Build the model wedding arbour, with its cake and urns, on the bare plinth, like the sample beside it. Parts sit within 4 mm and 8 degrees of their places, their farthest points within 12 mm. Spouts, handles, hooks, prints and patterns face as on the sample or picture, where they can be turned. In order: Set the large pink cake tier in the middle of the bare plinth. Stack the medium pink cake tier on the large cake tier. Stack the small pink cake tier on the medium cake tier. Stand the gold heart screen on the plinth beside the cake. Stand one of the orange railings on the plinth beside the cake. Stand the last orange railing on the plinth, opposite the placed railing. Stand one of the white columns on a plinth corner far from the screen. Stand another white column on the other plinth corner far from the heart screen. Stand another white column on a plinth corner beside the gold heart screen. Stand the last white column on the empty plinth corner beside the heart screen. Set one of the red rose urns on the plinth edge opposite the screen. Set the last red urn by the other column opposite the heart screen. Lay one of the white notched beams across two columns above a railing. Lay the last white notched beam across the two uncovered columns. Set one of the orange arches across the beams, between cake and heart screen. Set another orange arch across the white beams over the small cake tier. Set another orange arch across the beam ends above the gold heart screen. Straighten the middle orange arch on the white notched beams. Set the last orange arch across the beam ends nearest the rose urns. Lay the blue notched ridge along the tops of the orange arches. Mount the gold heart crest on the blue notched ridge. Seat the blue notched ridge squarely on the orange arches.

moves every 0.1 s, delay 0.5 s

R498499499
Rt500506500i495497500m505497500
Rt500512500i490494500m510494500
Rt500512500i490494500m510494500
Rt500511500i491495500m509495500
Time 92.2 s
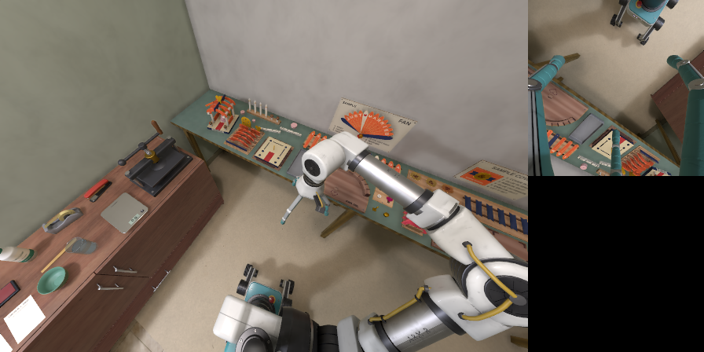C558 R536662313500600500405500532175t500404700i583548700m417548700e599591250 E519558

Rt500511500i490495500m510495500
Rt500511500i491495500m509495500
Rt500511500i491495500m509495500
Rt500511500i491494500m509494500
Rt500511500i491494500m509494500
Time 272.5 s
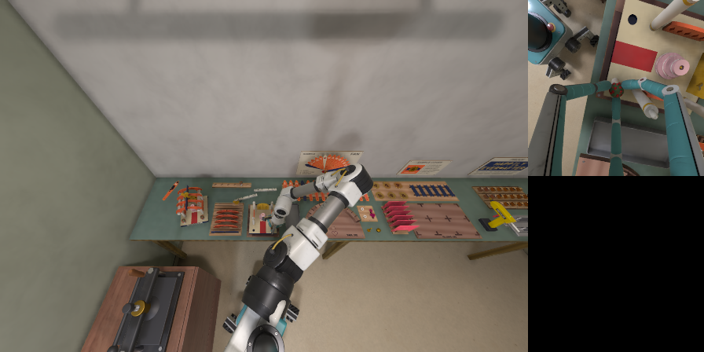C553 R514774349485599498526506596021t500485699i515509699m484510699e583636342 E441553

hold
R498501498500500501500
hold
R498501498
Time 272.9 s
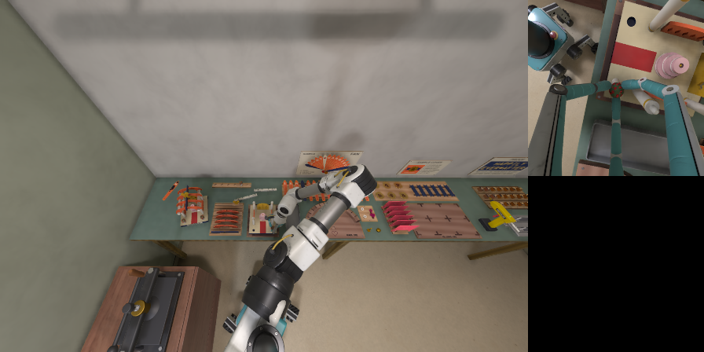C553 R514775349478597496526510596021t500485699i515509699m484510699e585634339 E441553

hold
hold
hold
hold
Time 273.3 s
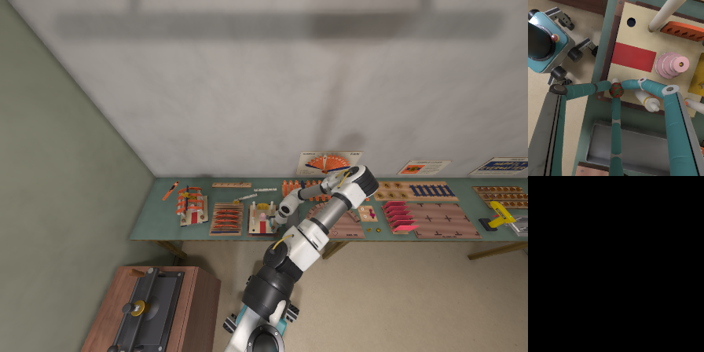C553 R514775349476597495526511596021t500485699i515509699m484510699e585634339 E441553

hold
R497502498
R496504498
R496506498
R499499499500500500500
R498499499
hold
R497500498
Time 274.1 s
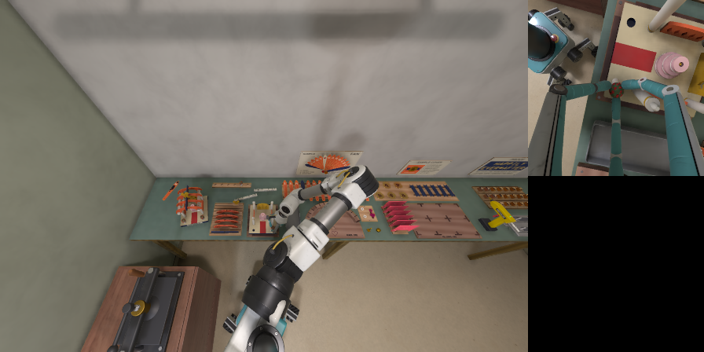C553 R514775349476597495526511596021t500485699i514509699m484509699e585634339 E441553

hold
hold
R496502497
R495503497
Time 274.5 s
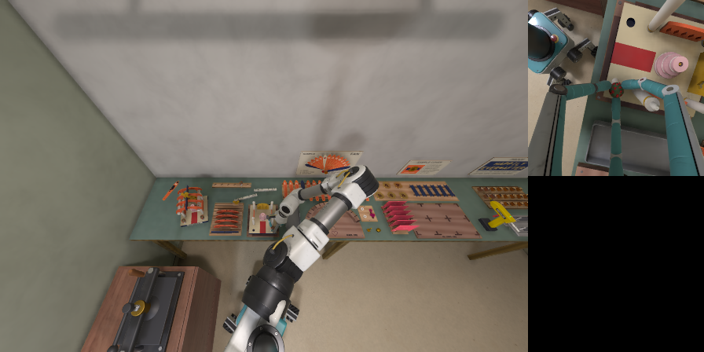C553 R514775349476597495526511596021t500485699i515509699m484509699e585634338 E441553

hold
R496503498t500511497i485492495m516492494
hold
hold
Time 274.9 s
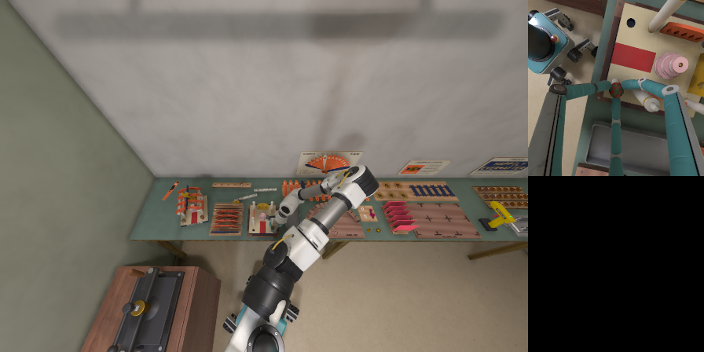C553 R514775349476597495526511596021t500485699i515509699m484509699e585634339 E441553

hold
hold
hold
hold
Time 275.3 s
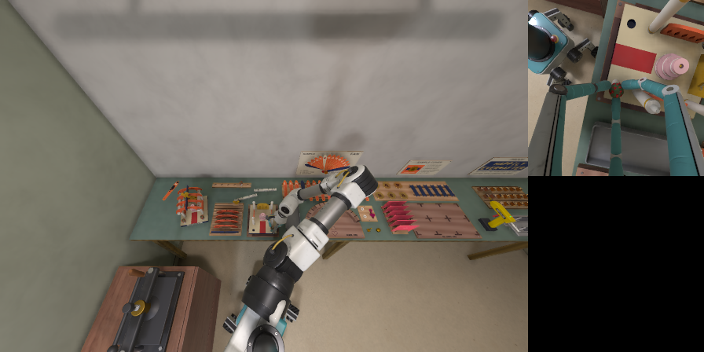C553 R513775349476597496526511596021t500484699i514509699m485509698e585634339 E441553

hold
hold
R497503499
R497504499
R497505500
R497506500
R497507500
R497499500
Rt500513496i485491495m514492496
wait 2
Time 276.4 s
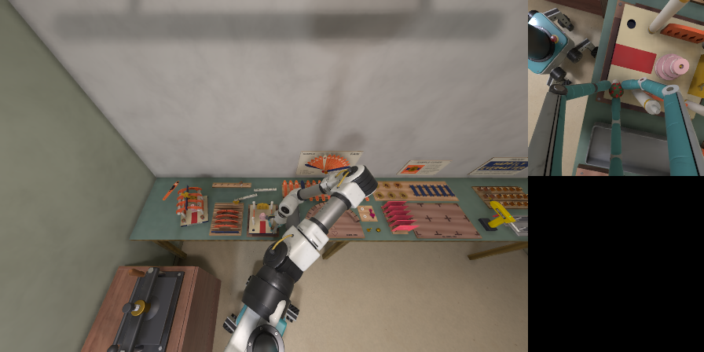C553 R513775350476597496526511596021t500484699i514508699m485509698e584635340 E441553

hold
hold
R497503499
R497506500
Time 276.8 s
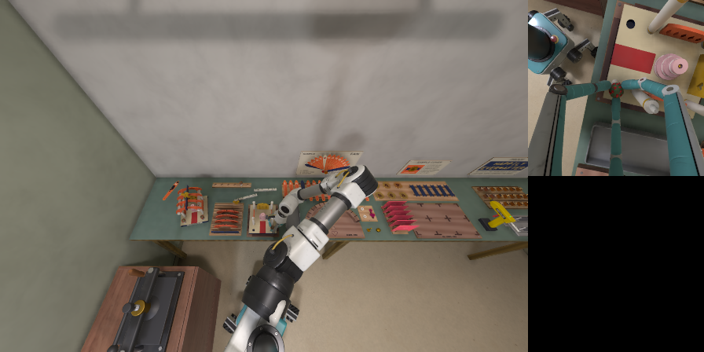C553 R513775350476597495526511596021t500484699i514508699m484509698e585634339 E441553

hold
hold
hold
hold
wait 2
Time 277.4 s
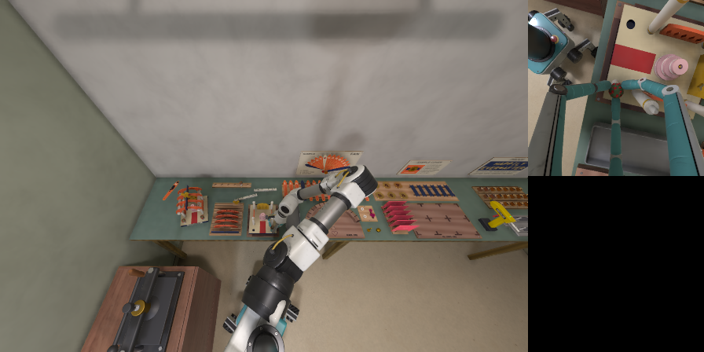C553 R513775350476597495526511596021t500484699i514508699m484509698e584635340 E441553

R497505500
R496506500
R496508500
R496509501
R498506500
R498503498t500505498i491495497m509494497
R499503498t500505498
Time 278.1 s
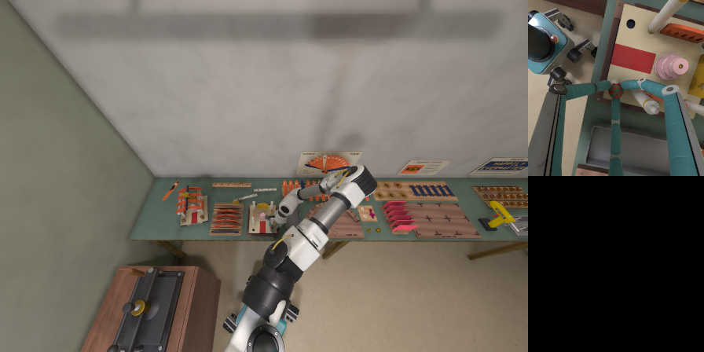C553 R513775350476597495526511596021t500484699i514508699m484509698e584635340 E441553

R499504498
R499505498t500506498m510494497
R499505498
R499505497t500507498i490496496m511494496
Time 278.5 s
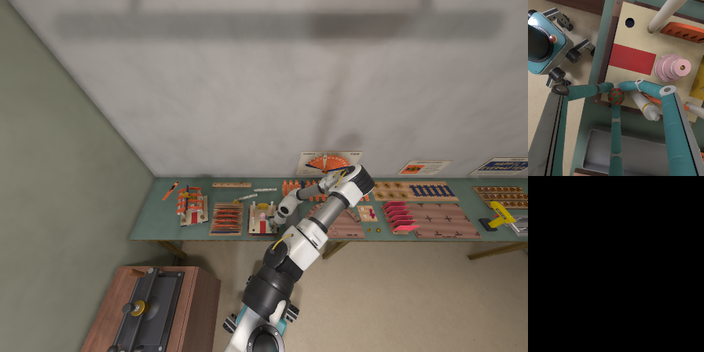C553 R513778350476597495526511596011t500489698i510506698m488507698e584636341 E441553

R499499498i489496496m511494496
Rt500508497
hold
hold
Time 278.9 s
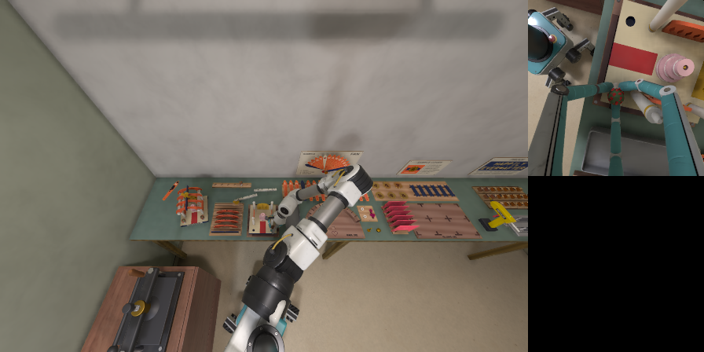C553 R513779350476597495526511596012t500489698i510506698m487507698e583637342 E441553

R499499499
hold
Rt500507498m511493495
R497500497
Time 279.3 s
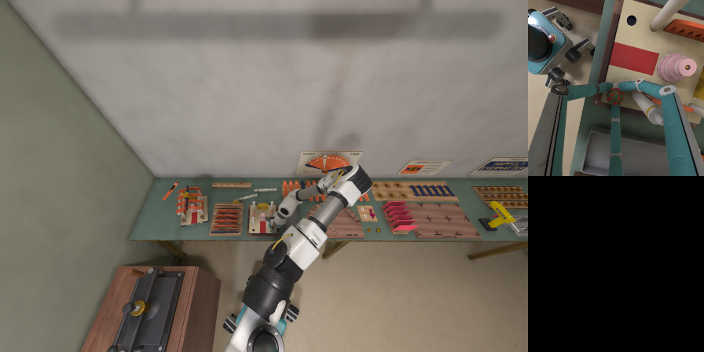C553 R513780350476597495526511596011t500489698i510505697m488506698e583637342 E441553

R495502496
R495502496
R496501497
hold
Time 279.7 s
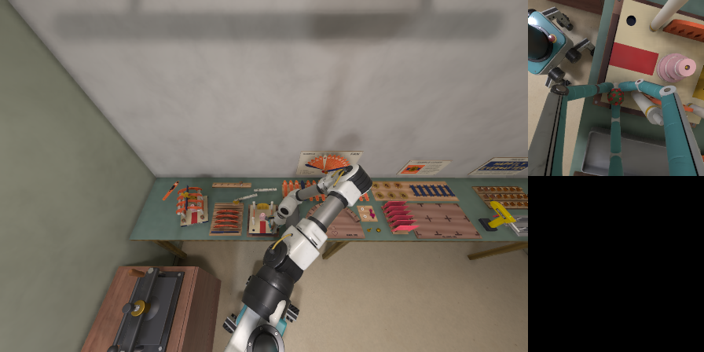C553 R513780350476597495526511596011t500489697i509506698m488507698e583637342 E441553

hold
hold
hold
hold
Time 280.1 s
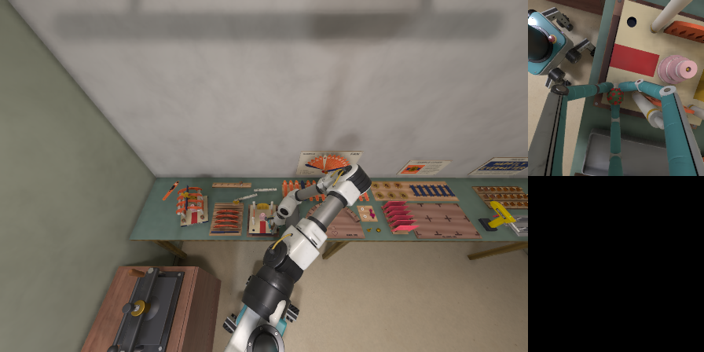C553 R512780349476597495526511596011t500489698i509506697m487506697e582638343 E441553

R497501497
R497503497
R497504496
R499499499
R498499498t500506499m513493496
hold
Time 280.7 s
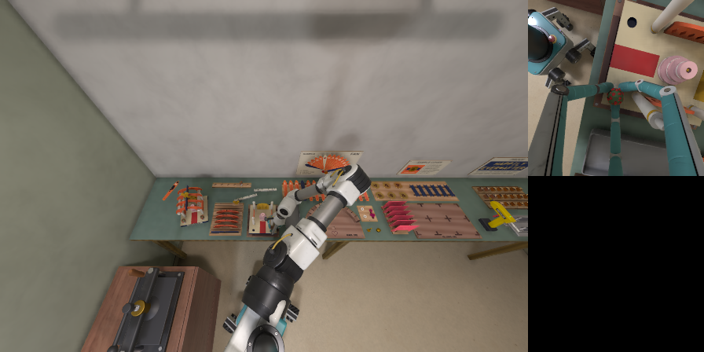C553 R512780349476597495526511596011t500489698i509506697m487506697e582638343 E441553

hold
hold
hold
R497499497
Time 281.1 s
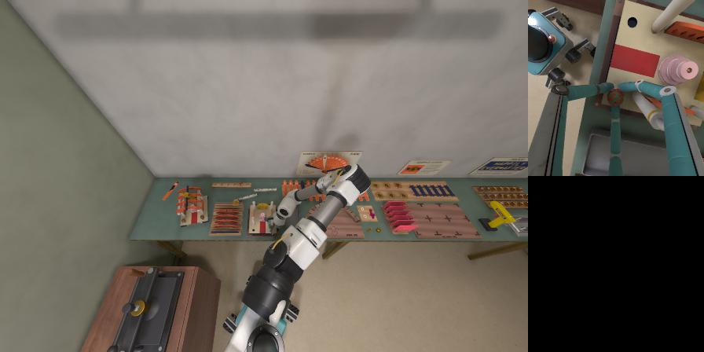C553 R512780349476597495526511596011t500489698i509506697m487506697e582638343 E441553

R497499497500500501500
R498500497501500502500
R499501498501500503500
R499502498501500503500
R499502498501500503500
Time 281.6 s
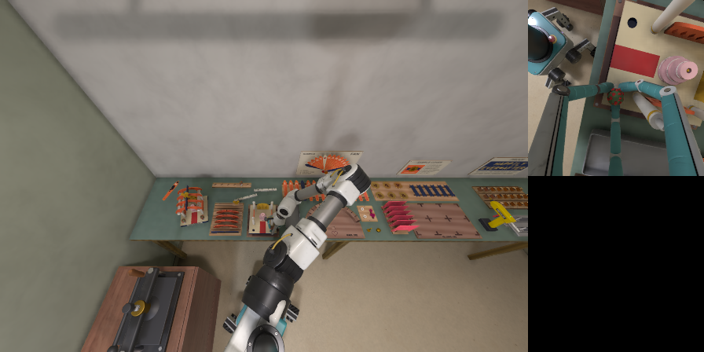C553 R512780349476597495526511596011t500489698i509506697m487506697e582638343 E441553

hold
hold
hold
hold
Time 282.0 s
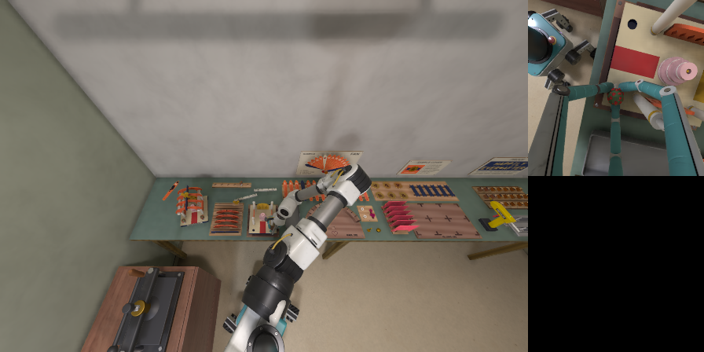C553 R511780349474596496526511596011t500489698i509506697m487506697e582638343 E441553

hold
hold
hold
R498502498
